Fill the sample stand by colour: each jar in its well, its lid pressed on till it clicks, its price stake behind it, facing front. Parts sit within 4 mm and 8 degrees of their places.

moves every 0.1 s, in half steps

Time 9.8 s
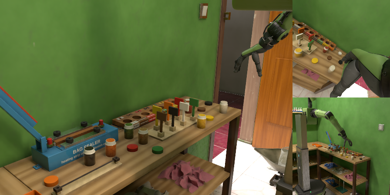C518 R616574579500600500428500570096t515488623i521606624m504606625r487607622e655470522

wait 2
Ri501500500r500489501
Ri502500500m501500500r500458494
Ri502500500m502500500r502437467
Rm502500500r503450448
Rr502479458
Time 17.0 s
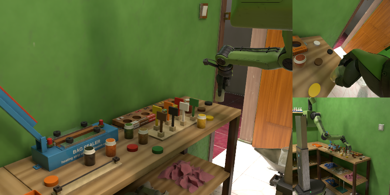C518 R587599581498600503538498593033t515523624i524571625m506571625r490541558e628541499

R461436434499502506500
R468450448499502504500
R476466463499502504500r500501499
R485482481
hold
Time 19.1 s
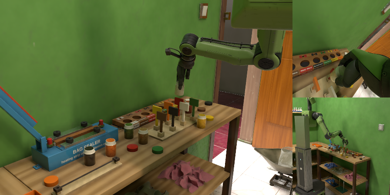C518 R532586559494600501508500600033t515523624i524571625m506571625r490543556e606542507

B500500573
B500500578
B500500580
B500500582
B500500585
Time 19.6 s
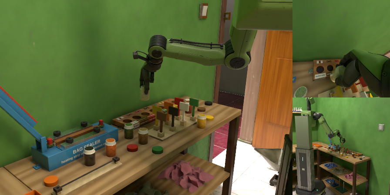C518 R497586542494600499482500598033t515523624i524571625m506571625r490543556e579542510

B500500586
B500500587
B500500587
B500500587
B500500586
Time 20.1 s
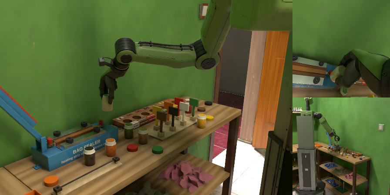C518 R459586505495600497450500586033t515523624i524571625m506571625r490543556e550542505

B500500583
B500500581
B500500579
B500500575
B500500570
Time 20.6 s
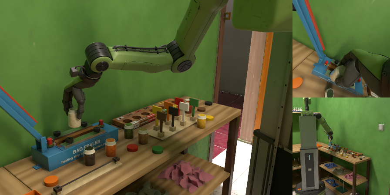C518 R439586467496600495427500568033t515523624i524571625m506571625r490543556e526542492

B500500566
B500500561
B500500556
B500500550
B500500544
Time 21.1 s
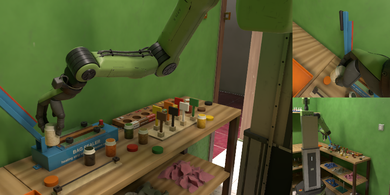C518 R432586438497600495415500553033t515523624i524571625m506571625r490543556e511542478

B500500537
B500500530
R500500502 B500500523
B500500516
R502500502500502500500 B500500509
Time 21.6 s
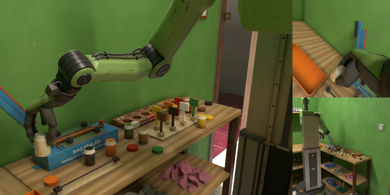C518 R431586423497600494410500544033t515523624i524571625m506571625r490543556e505542471

B497500503
B489500500
B476500499
B462500499
B451500499
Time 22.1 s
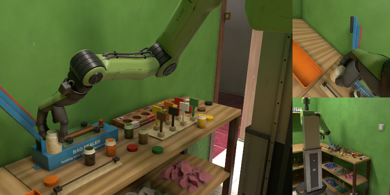C518 R439586430498600495410500544033t515523624i524571625m506571625r490543556e511542477

B443500499
B438500499
B436500499
B438500499
R500498500 B443500499
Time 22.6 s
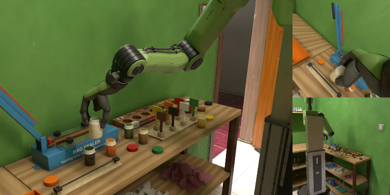C518 R461586451497600494410500544033t515523624i524571625m506571625r490543556e535542499

B451500500
B461500500
B474500500
Rt502516497i499490498m500492498 B488500500
B497500494
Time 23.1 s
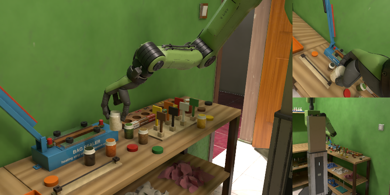C518 R475585464497600494410500544033t515523624i524571625m506571625r490543556e548542511

B501500483
B501500467
B500500453
R505498505 B499500442
R503500505 B500500433
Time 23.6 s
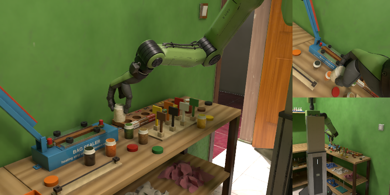C518 R477586487496600495418500558033t515522625i524571625m506570625r490543556e555542521

B500500427
B500500424
B500500426
B500500429
R502498500 B500500435
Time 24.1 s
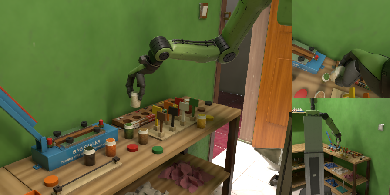C518 R488586522495600496435500576033t515522625i524571625m506570625r490543556e575542537

B500500445
B500500457
R498498498 B500500471
B500500486
R498498498
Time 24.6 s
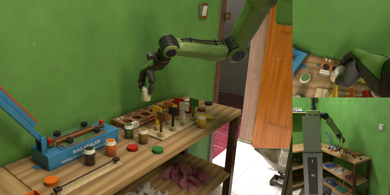C518 R499586540494600497446500584033t515522625i524571625m506570625r490543556e587542543

hold
hold
hold
hold
R486516508500494498500
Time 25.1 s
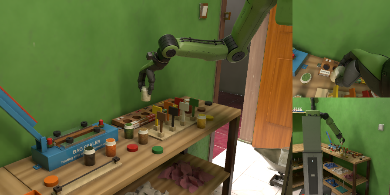C518 R499586540495600497446500584033t515522625i524571625m506570625r490543556e586542543

R469536515500488498500
R450558522503482496500
R436572530503478496500
R431578533503476496500
R436576531505476497500
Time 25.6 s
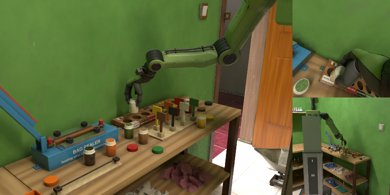C518 R486601546499600498433501574033t515522625i524571625m506570625r490543556e577544536

R451562524504480499500
R466544519502484500500
R484522511502492500500
hold
hold
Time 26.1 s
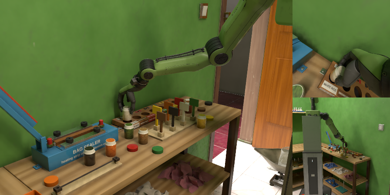C518 R478612550500600500425500566033t515522625i524571625m506570625r490543556e568543531

hold
hold
hold
R500502500
R500506500500498500500
R500510500
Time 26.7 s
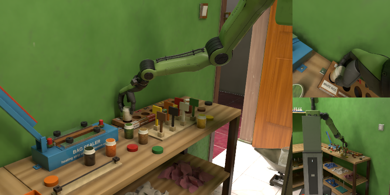C518 R478612550500600500425500566033t515522625i524571625m506570625r490543556e568543531

R500510502500498500500
R500510500500496500500
R500510500
R500510500500498500500
R500510500500498502500
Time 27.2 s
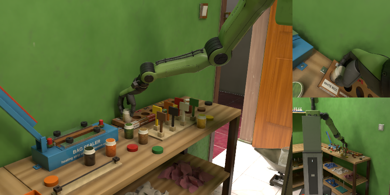C518 R478615550500600500423500564033t515522625i524571625m506570625r490543556e567543530

R500510498500496500500
R500510498
R500508500500498500500
R502510500500498500500
R500510500t501508499i499495499m500497499
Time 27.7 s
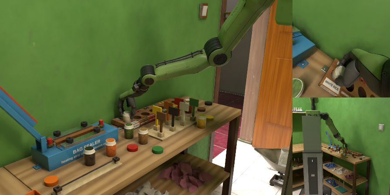C518 R478618550500600500422500562033t515522625i524571625m506570625r490543556e567544529

R500506500t501500500i500499500m500499500
Rt500499500i500502500m500502500
Rt500498500i500503500m500503500
Rt500497500i500504500m500504500
Rt500493500i500507500m500507500r500499502
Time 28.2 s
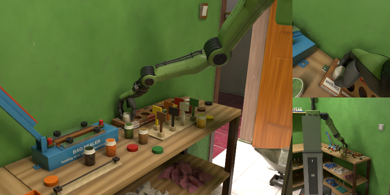C518 R478619550500600500421500562041t516518625i524575626m506574625r490543556e566543529

Rr500499505
Rt499497500r500499506
Rr500499506
R500490500r500499505
R500474500500504500500i499500500
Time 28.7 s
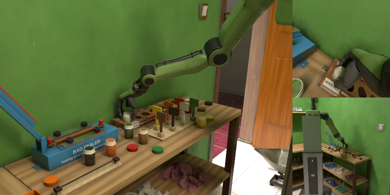C518 R478618550500600500421500562050t515514625i524579625m506579625r490541564e567544529

R504460499500510500500
R512452500500514502500r500500501
R532450503498522502500
R556448508498530502500
R571454510498534502500
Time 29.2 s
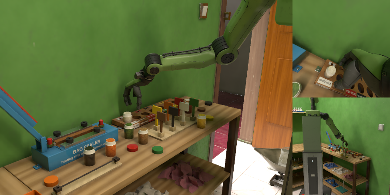C518 R486604552498600499435500576050t515514625i523579625m506579625r490541566e575543536

R574466517498536500500
R570480516498538498500
R565490513499538496500
R562490507499538494500
R565488497501538494500
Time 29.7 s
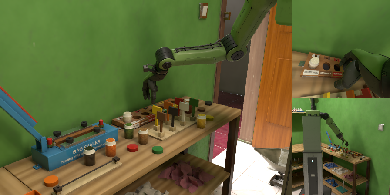C518 R504599555500600499465501594050t515514625i523579625m506579625r490541566e586541544

R571484490501538496500
R579482487503538496500
R587484489504536499500
R595492492506536501500
R601502493506536503500
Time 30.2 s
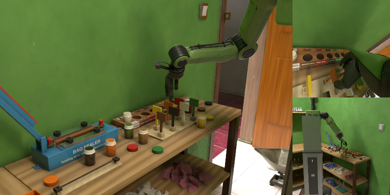C518 R527596552500600502499498600050t515514625i523579625m506579625r490541566e597539547

R606512488504536503500
R607516478502536500500
R603512469500536498500
R594522474498528498500
R583542492496516497500
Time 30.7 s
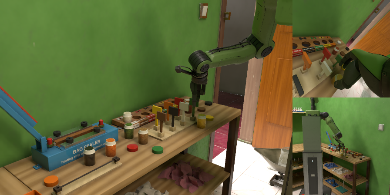C518 R554601547500600502527498596050t515514625i523579625m506579625r490541566e613538547

R561554511
R535550522496498501500
R515534519498494502500
hold
hold
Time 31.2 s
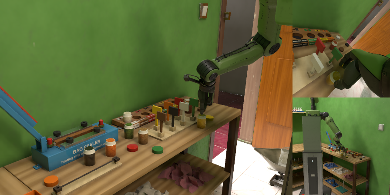C518 R561610550500600500526500597050t515514625i523579625m506579625r490541566e620536547

hold
R500500500
R500506500500504500500
R500514500500508500500
R498524498500514500500
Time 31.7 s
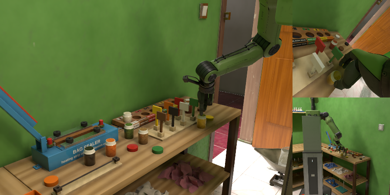C518 R561611551500600500530500595050t515514625i523579625m506579625r490541566e620537546

R500534498500518500500
R500534498500518500500
R500530500500516500500
R500524500500512500500t500505499i500495500m500495500
R500518500500508500500
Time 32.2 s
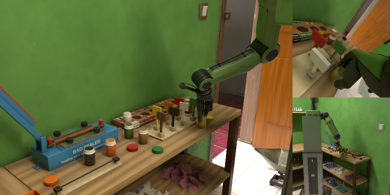C518 R561619550500600500542500591048t515515625i523578626m506578625r490541566e616542541

R500512500500506500500t500505500i500495500m500495500
Rt500504500i500495500m500495500
Rt500504500i500495500m500495500
R500500500t500504500i500495500m500495500
Rt500501500i500499500m500499500
Rt500507499i500497499m500498499r500500499
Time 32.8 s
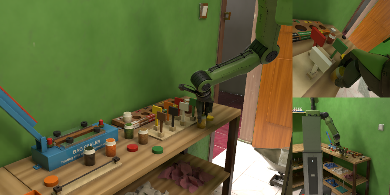C518 R561620550500600500545500589036t515520625i524571626m506571626r490541566e616543540

Rt501514497i500494499m500495498r500500497
R499492496500498500500t501518496i499492498m500492497
R496476489500492500500r500500497
R490454476498488502500t502518496i499490498m500490497r500500497
R481432458495486503500i499491498
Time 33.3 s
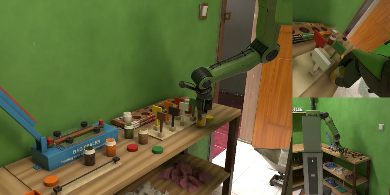C518 R560616548500600499540501592033t515522624i524570625m506570625r490541562e617541541

R466420449495484505500r500500497
R454416451495482507500m499491498
R439422465497478508500r500501497
R426428483499472506500
R415440501503468505500
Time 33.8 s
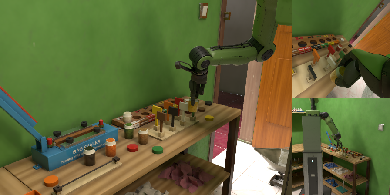C518 R546595538494600495522506597033t515522624i524570625m506570626r490541557e611541543

R409454519506466503500r500501499
R405472532508464503500
R404488540508464503500
R403502542506464503500
R403516542504466501500
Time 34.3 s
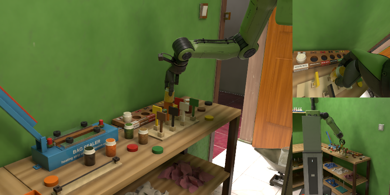C518 R521589546493600499490501599033t515522624i524570625m506570626r490542557e597539548

R407530543503468496500
R415542546503470494500
R432546543501474494500
R452540532501482496500
R474526520500488498500
